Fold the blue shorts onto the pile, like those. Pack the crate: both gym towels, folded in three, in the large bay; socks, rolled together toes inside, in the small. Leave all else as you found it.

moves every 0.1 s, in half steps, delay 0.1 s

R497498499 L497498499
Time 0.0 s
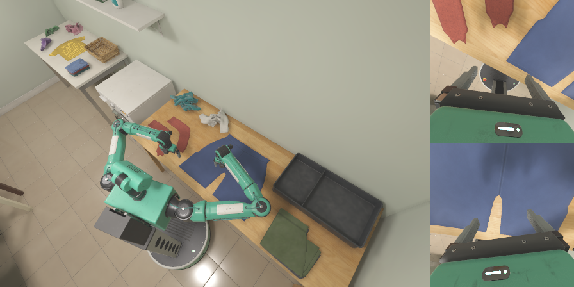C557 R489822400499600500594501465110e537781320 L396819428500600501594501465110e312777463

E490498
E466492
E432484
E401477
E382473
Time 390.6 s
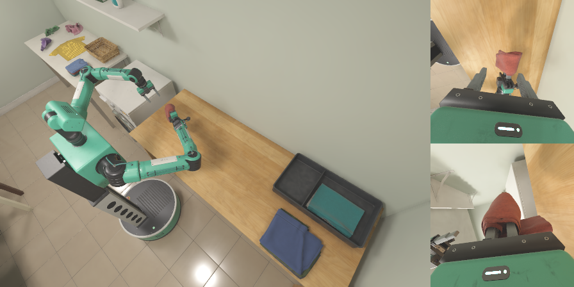C557 R388797517454514588502599486017e445763385 L368764517526597498585478548070e263721538

L499498499500500500500
hold
L497500500497500500497
L497512508489500499497
L496524520478502496500
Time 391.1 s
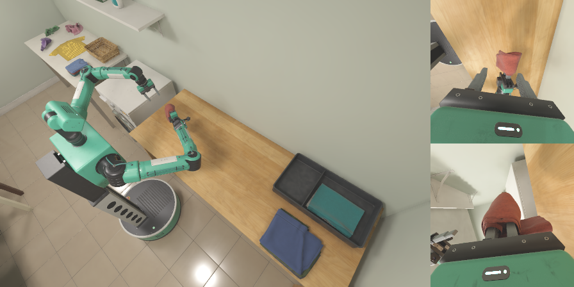C557 R388797517454514588502599486017e445763385 L368764518525597495586480547067e264721538

L494530524472504495500
L493530522470504497497
L495528521472504495500
L495528521472504495500
L495528521472504495500
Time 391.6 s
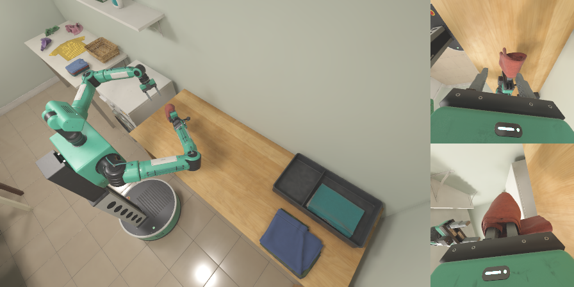C557 R388797517454514588502599486017e445763385 L367772525527591469587490548064e259731539

L495528521472504495496
L495528521472504495500
L495530521472504495500
L499534514472502493500
L502536506474502489496e506540498
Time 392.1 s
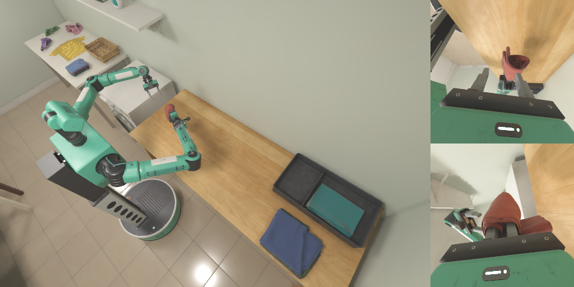C557 R388797517454514588502599486017e445763385 L365781531529578445589499546060e259742540

L503536503475500487500
L504538504475500487500
L504538504474500486500
L504538504474500486496
L503538503475500487500
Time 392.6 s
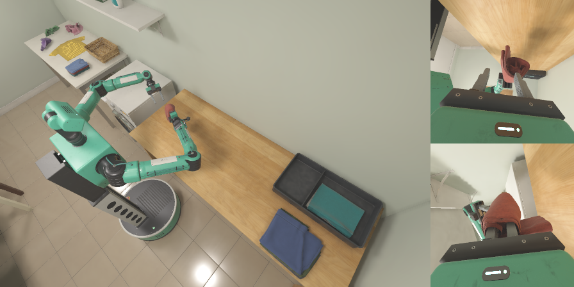C557 R388797517454514588502599486017e445764385 L367791533538558428589500546052e259755539

L504538502475500487500
L503536503475498487500
L504538502474498486500
L507532493474500486500
L512528484474500486497e533560476
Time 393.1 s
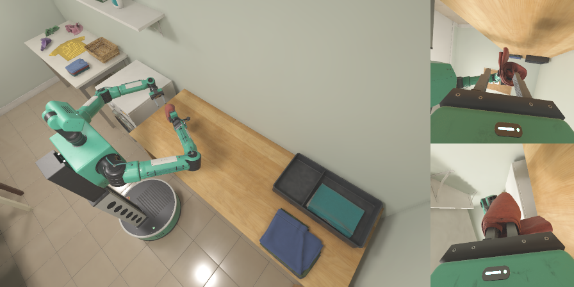C557 R388797517454514588502599486017e445764385 L368802534544533416589500546052e262768535

L515526478474500486500e534568469
L514526477472500487500e539570465
L513526478472500487500e540566464
L512524481475500487500e540558464
L508514488485500492500e530536473
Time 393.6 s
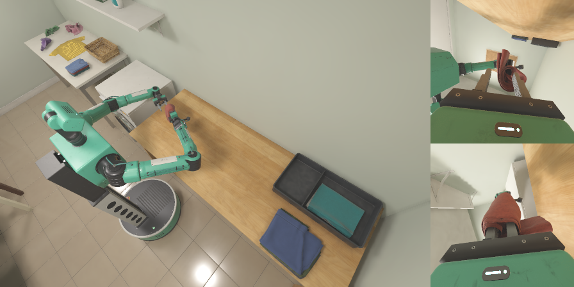C557 R388797517454514588502599486017e445763385 L372810530546505411589500546049e270786527

L502504493e516510491
hold
hold
L499496499
hold
L500496497
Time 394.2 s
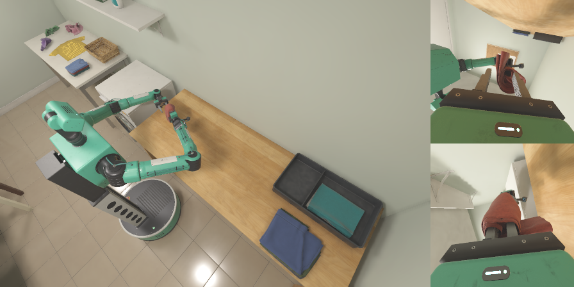C557 R388797517454514588502599486017e445764385 L372811529546500411589500546049e273790525

L500496497
L500496497
hold
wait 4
L510498478e509514489
L519498459500500500497e508526482
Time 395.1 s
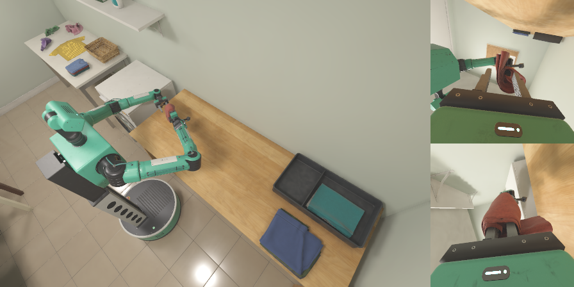C557 R388797517454514588502599486017e445764385 L373811529546500411589500546049e273790525

L523500450
L521500452
L518500460
L516498467500500500497
L513496472
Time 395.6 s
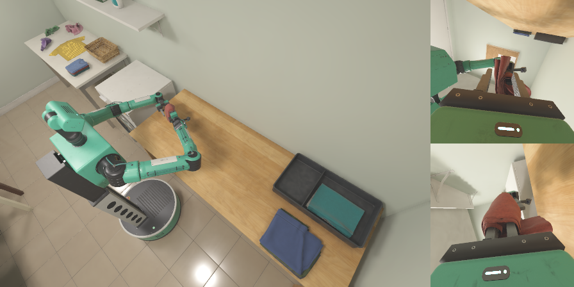C557 R388797517454514588502599486017e445764385 L379812517546500411589500546046e273795521

L513498472
L512498471
L513498472500500500497
L508496482
hold
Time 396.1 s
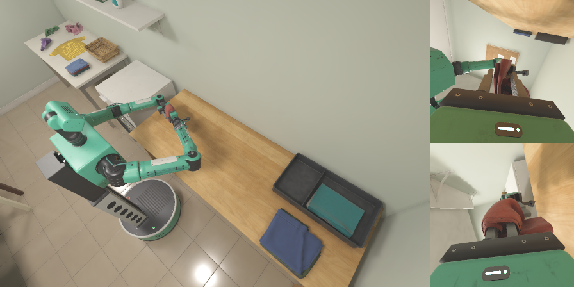C557 R388797517454514588502599486017e445764385 L383811510546500411589500546040e274797520

hold
L497498500501498499490
hold
L497498497500500500500
hold
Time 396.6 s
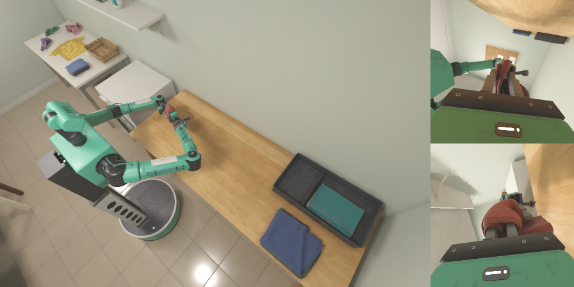C557 R388797517454514588502599486017e445763385 L383811510547500412588500547030e273798520

hold
L500498497500500500490
hold
hold
hold
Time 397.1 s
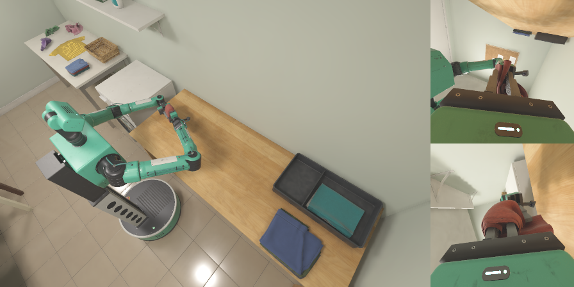C557 R388797517454514588502599486017e445763385 L383811510546500411589500546020e273798520

L497498497500500500490
hold
hold
hold
L499498499500500500495
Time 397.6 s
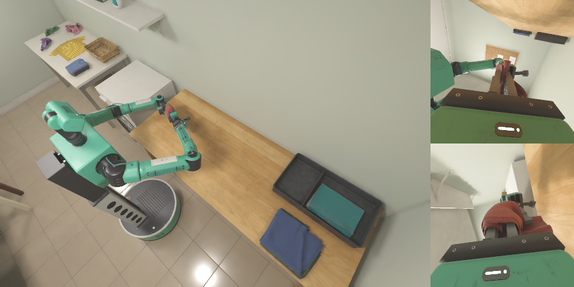C557 R388797517454514588502599486017e445763385 L383811510546500411589500546010e273798520

L499498499500500500495
hold
hold
hold
L499498499501500499490
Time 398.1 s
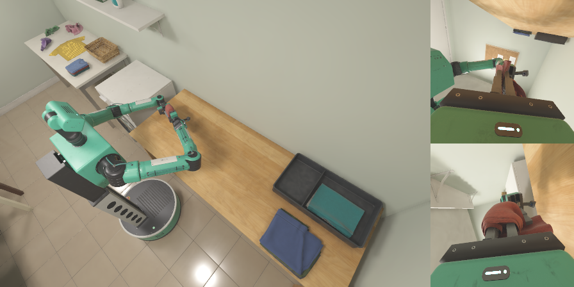C557 R388797517454514588502599486017e445763385 L383811510547500411589500547005e273798520

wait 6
L497498497
hold
hold
hold
R499498499500500500492
R499498499500500500492
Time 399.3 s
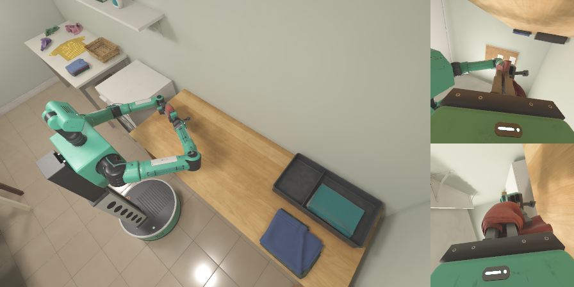C557 R388797517454514588502599486017e445763385 L383811510547500412588500547004e273798520

R499498499500500500494
hold
hold
hold
hold
hold
hold
R497498497
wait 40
R499498499498502507500
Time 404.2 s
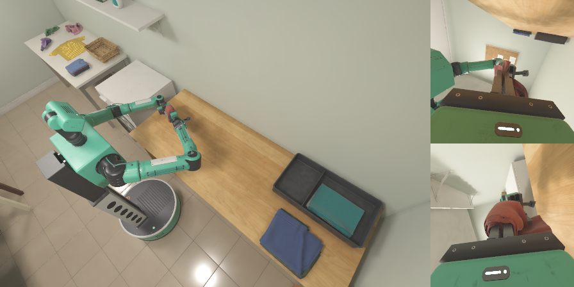C557 R388797517454514588502599485005e445763385 L383811510547500411589500547004e273798520

R499498499492506518500
R497498497486506526500
R497496497486506529500
R499496499487506530500
R499498499487508533500
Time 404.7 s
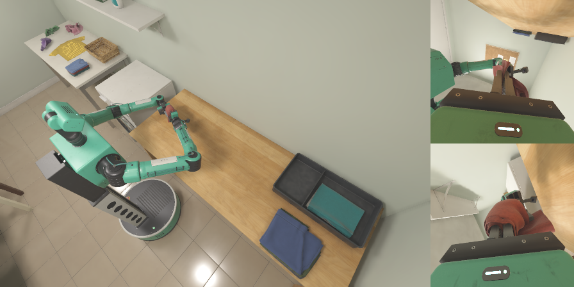C557 R388797517455514588484596477005e445765384 L383811510547500411589500547004e273798520

R499498499487508530500
R497500497487506530500
R497496497488506532500
R499496499488506532500
R499498499487506530500
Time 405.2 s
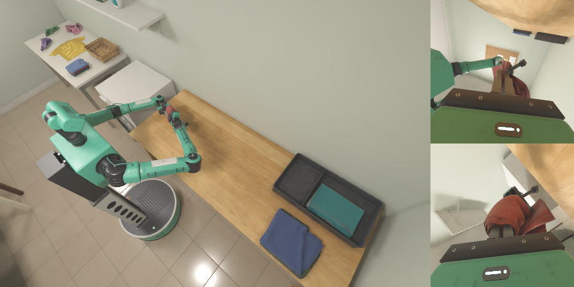C557 R388797517457512590455583468005e444767383 L383811510547500411589500547004e273798520

R496496498487506530500
R496498498488506532500
R497496497490506531500
R497496497488506532500
R497496497488506532500
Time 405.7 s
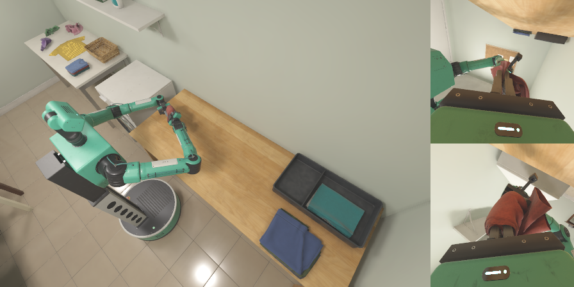C557 R388797517459511590432562462005e444770382 L383811510547500411589500547004e273798520

R499496499488506532500
R497496500490506533500
R497494500491506532500
R497494497491506532500
R497494497490508533500
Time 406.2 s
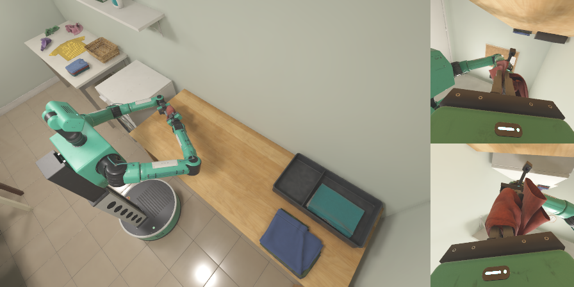C557 R388798517461509591415534460005e443773381 L383811510547500412588500547004e273798520

R496494498490508533500
R496494498491506532500
R497494500491506532500e489526497
R496494498490506533500
R496492498490506533500
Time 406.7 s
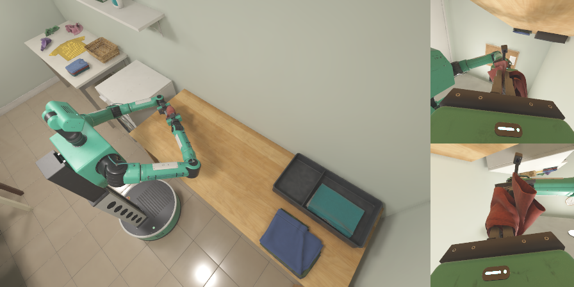C557 R388798517464507593407502463005e441778380 L383811510547500412588500547004e273798520

R499492499493504525500
R497492500498502513500 L499506496501502501500
hold
hold
L496508496
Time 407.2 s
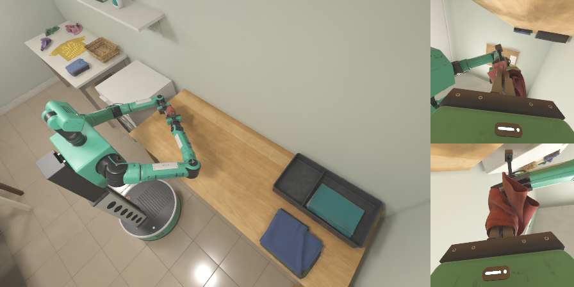C557 R388798517465507593407484466005e441778380 L383810510546499411589500546004e274797519

hold
hold
hold
R499492499506500489500
R497492497511498474500
R496492498513496470500e490524495
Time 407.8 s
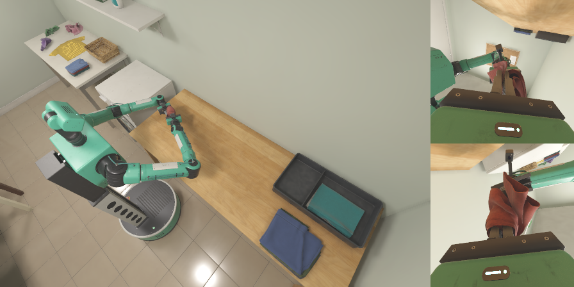C557 R388798517465507593407488466005e441778380 L383811510546499411589500546004e274798519

R496492498512494468500e486534494
R497494500512494468500e483538493
R497494500509496471500e479544492
R495496497505498482500e485532495
R495494497
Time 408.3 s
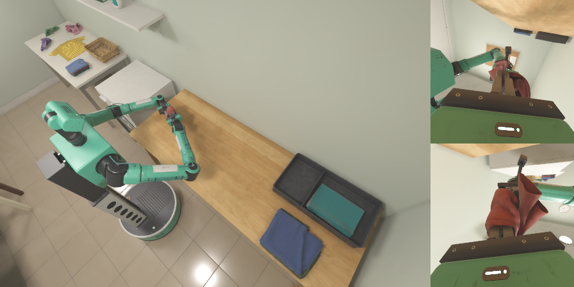C557 R388798517462508592410520461005e438786377 L383811510546500411589500546004e274798519

hold
L499500499
hold
hold
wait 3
Re494510502 L497500497500500500510
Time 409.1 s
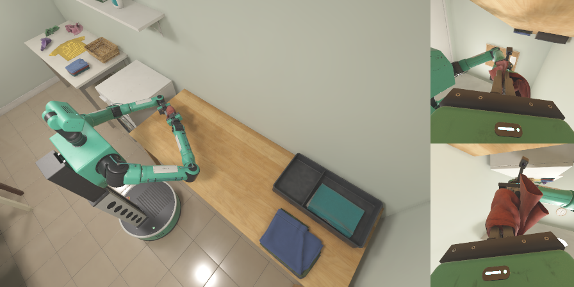C557 R388798517462508592411523461005e438786377 L383811510546500411589500546004e274798519

L497500497500500500505
L499500499
hold
hold
hold
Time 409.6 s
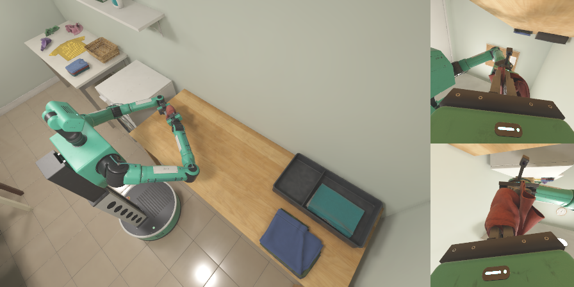C557 R388797517462508592411522461005e437788377 L383812510546500411589500546008e274798519

L499498499501500499509
hold
hold
hold
L500498497500500500509
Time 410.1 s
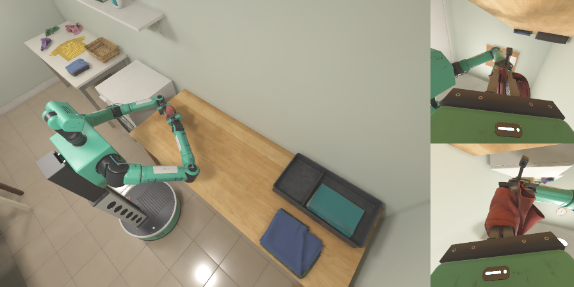C557 R388797517462508592411522461005e437788377 L383812510546500411589499546017e274798519

hold
hold
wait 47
L494498505
L486498518
L480498529
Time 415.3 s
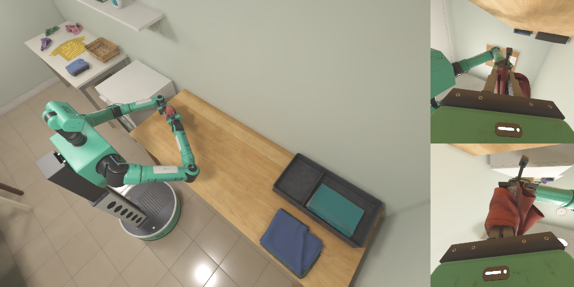C557 R388797517462508592411522461005e437788377 L383812510546500411589500546026e274798519

L480500531
L481502533500500500503
L480500531
L480500531
L481500530
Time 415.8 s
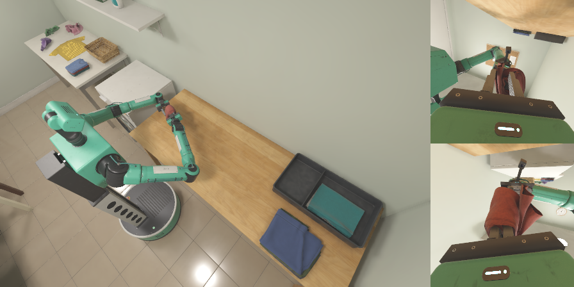C557 R388797517462508592411522461005e437788377 L378812519546500411589500546029e273796521

L480500531
L480500531
L484500525
L491498511
hold
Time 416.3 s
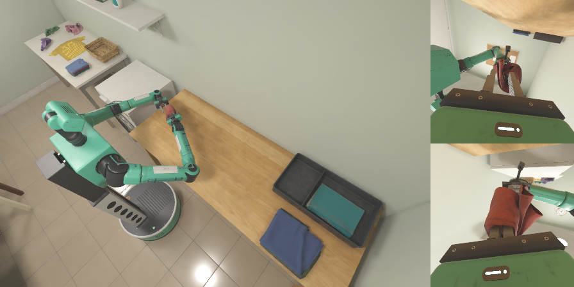C557 R388797517462508592411522461005e437788377 L373813528546500411589500546029e274794522

hold
hold
hold
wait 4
L500486506511502506507
L499474514522504510513
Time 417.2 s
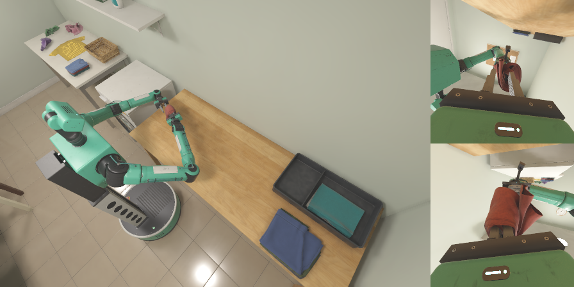C557 R388797517462508592411522461005e437788377 L372813528546501411589500546029e274794522

L499466517526504511500e501450528
L499468514526504511506
L499466517526504511500
L500468516526504511506
L499468514525504513500
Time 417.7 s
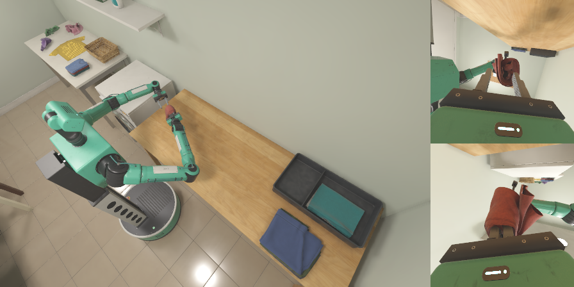C557 R388797517462508592411522461005e437788377 L373804534541527413591499542054e273783529

L498468515525504513506
L498468515526504511500
L501468513526504511507
L505468503526504511500
L510466494529502512508
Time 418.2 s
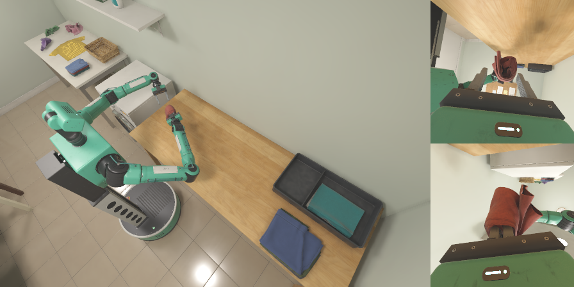C557 R388797517462508592411522461005e437788377 L373796538533552421592500539067e274771533

L512466487530500513500
L512466487530500513507
L512464487529500512500
L512464487529500512508e517452507
L512466487529500512500
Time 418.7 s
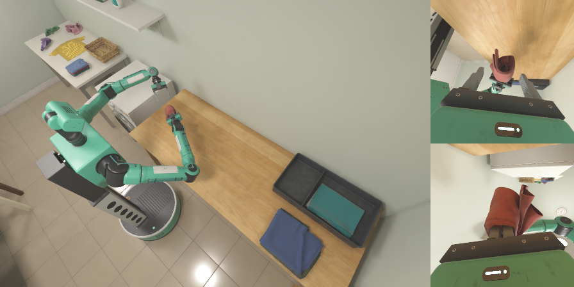C557 R388797517462508592411522461005e437788377 L376787535525575439592500538090e276760536

L514468485529500512505
L516484475532500512500
L518500463533500513505
L520508456530500513500
L519508461529500512500
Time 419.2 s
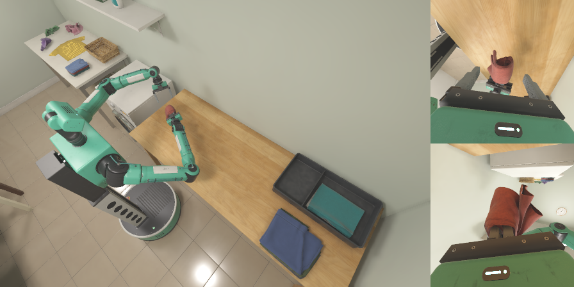C557 R388797517462508592411522461005e437788377 L381784529515592463592500539100e281749537

L511504477519502507500
hold
L497498497500500500500
hold
hold
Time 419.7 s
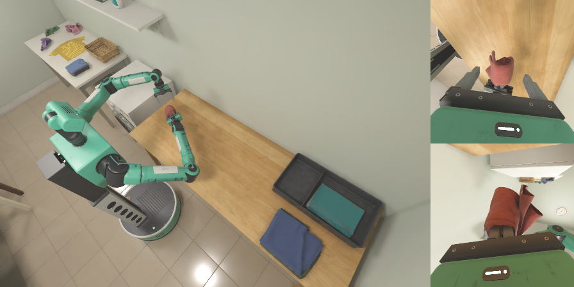C557 R388797517462508592411522461005e437788377 L383785525511596474592500538100e285746536

L502516490
L507536483
L509544484
L508542485500500500497e512516495
L505538488500500500497
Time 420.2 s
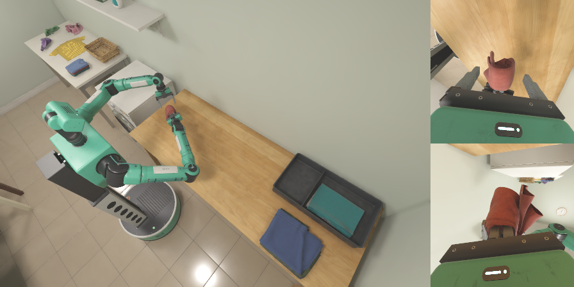C557 R388797517462508592411522461005e437788377 L385792522511596474592500538098e286750535

L503532489
L502532490
R495496497 L502532490
L503532489
L505528490500500500497
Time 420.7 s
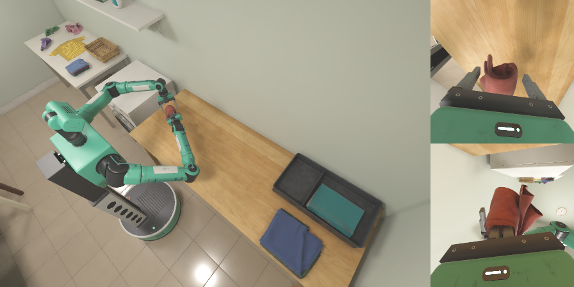C557 R388797517462508592411522461005e437788377 L386802520511596474593500538097e287754534

L502516493
hold
hold
hold
hold
L499498499500500500496
